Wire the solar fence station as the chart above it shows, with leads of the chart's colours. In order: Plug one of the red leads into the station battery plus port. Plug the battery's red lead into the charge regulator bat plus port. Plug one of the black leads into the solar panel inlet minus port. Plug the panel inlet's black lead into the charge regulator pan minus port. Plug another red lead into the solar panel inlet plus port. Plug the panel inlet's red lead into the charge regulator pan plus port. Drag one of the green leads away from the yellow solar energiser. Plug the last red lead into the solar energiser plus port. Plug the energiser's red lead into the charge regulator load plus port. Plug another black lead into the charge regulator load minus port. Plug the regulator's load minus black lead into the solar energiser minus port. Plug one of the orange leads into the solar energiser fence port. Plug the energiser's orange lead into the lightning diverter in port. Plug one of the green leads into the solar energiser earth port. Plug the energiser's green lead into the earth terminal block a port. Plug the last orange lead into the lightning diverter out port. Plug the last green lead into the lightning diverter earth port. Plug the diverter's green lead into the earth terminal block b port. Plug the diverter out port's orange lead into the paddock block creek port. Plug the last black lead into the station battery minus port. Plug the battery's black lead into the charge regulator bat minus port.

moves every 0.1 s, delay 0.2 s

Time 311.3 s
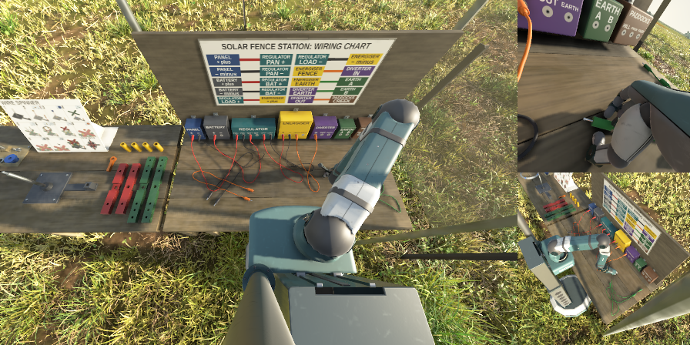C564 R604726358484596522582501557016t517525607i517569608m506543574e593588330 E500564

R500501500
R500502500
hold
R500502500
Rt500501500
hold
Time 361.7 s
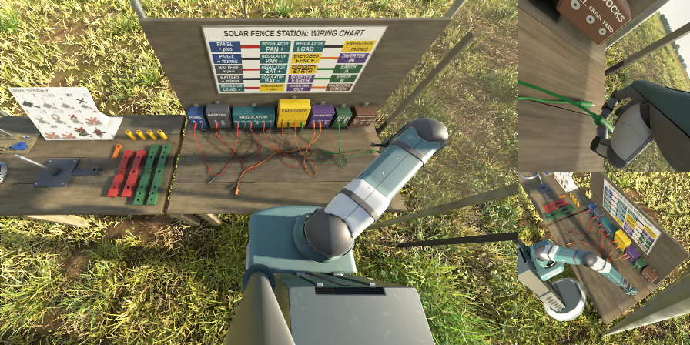C564 R675707377514598483552507585000t517535605i522557607m507544564e608592317 E500564

R463499439498539525500i504481486
R461506441496540524500
R459514444494541523500
R464526454494535519500
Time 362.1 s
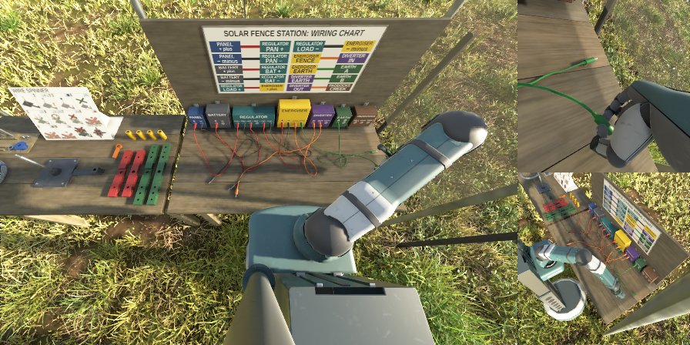C564 R658705349467594489584534543001t518535605i519558607m507545563e609577308 E500564

R473539468495525513500
R483539482497514507500t502516491i504482487
R493525492498506503500t502512494i503485490m500500499
R498510498t501508496i502488493m500501498
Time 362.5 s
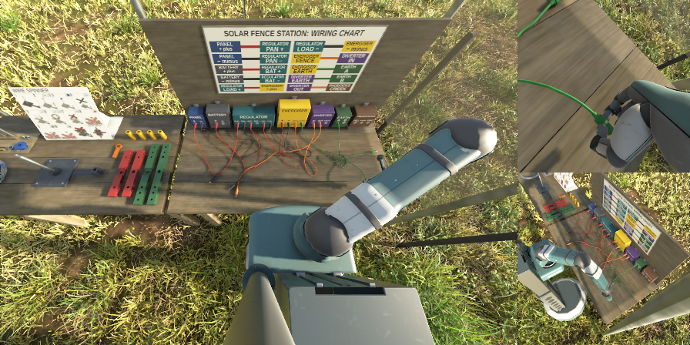C564 R643717333445583503583555502001t518536605i519558607m507545563e612578304 E500564

R500503500t500505498i502491495
Rm500501500
Rt500506497m500499501
hold
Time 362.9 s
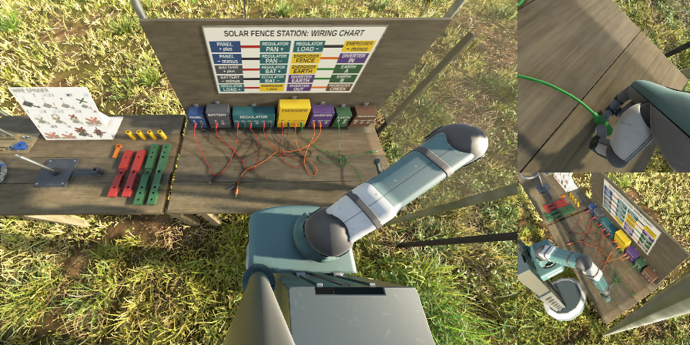C564 R642721332443582504582557500002t519535605i519558607m507546561e614583305 E500564

R500499500500500500500t500503498i500495497m500499500
R500498500t500500501i500499500m500501499
R500496500t500498500i500502500
R500494500t500496500i500504500
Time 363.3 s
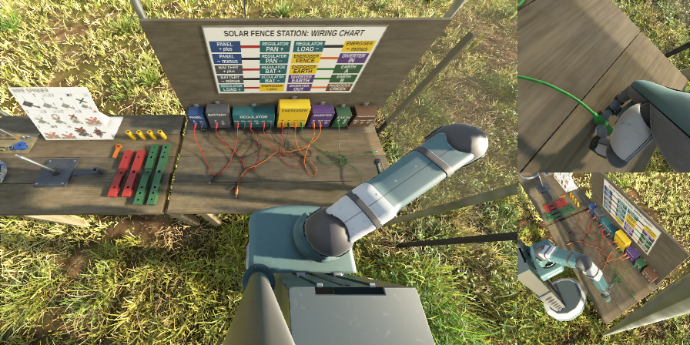C564 R642721332443582504582557500002t518535605i518558607m507545562e614583305 E500564

R500488500500497500500t499491500i499510499m500499503
R500479500499492501500t499491502i499510500m500497507
R500471502497481504500t499495500i499506500m500500507
R499468504495467507500t499499500i499501500m500500506
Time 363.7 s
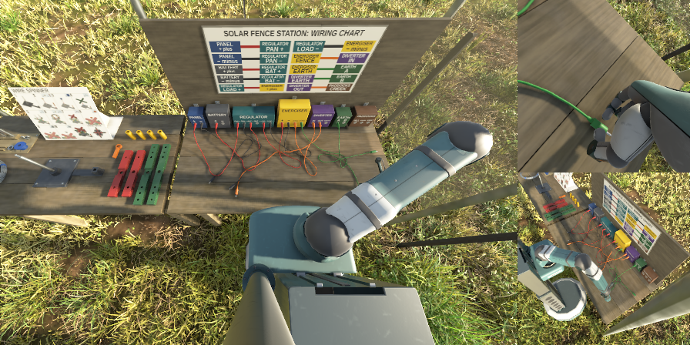C564 R642718331443582503582557501010t518530606i518563608m507546562e613581304 E500564

R500469507495457509500m500500506
R500475508496453511500t500501500
R499481508497452512500m500499504
R499485508498453512500
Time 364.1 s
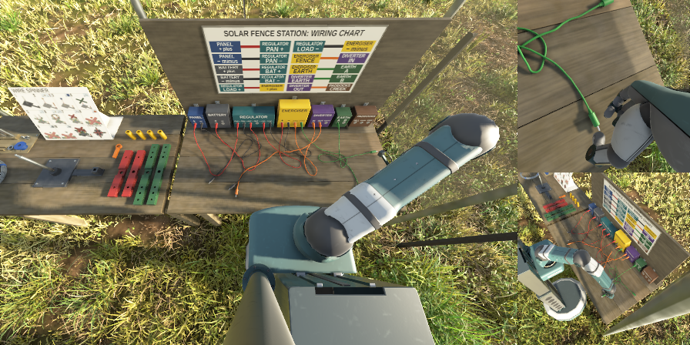C564 R642704332443576469567565536017t517525606i517569607m507544572e610575305 E500564

R499489509500454513500
R498492509501454514500
R498494508502454515500
R498495508503455516500
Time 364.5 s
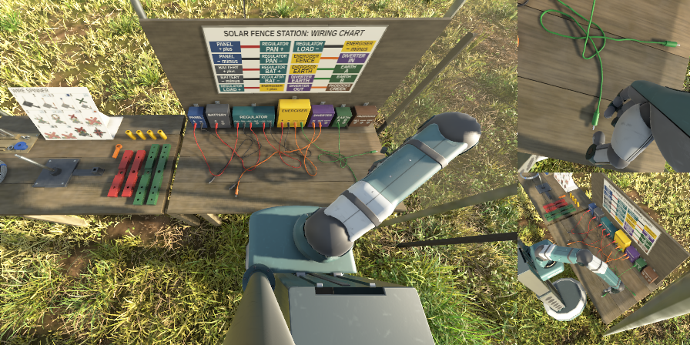C564 R643698335464567434518574565016t517525606i517569607m507543574e609579310 E500564

R498498508504455517500
R497500509504455519500
R497502509505456520500
R497503508506457521500
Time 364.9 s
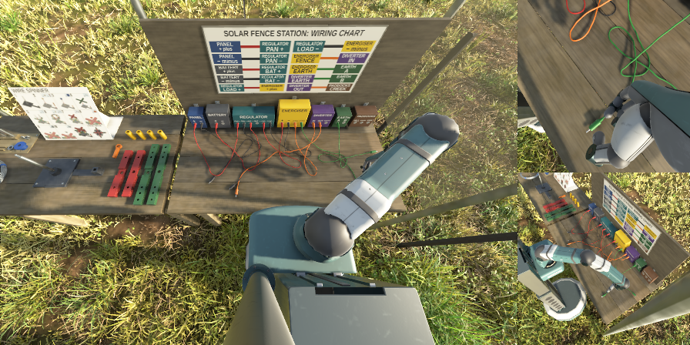C564 R643696338497566425458568561016t517525606i517569607m507543574e608587315 E500564

R497506507508458522500
R496509507509459523500
R497513507509460525500
R497517507510461526500
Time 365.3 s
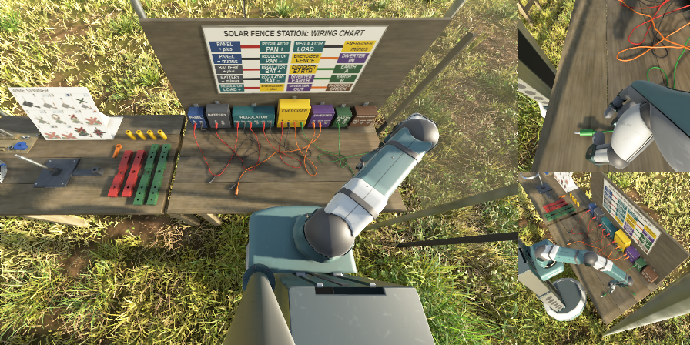C564 R643699341519576437413542525016t517525606i517569607m507543574e607595320 E500564

R497522506511466525500
R498524504510472521500
R498519502507482515500
R499510501503492507500
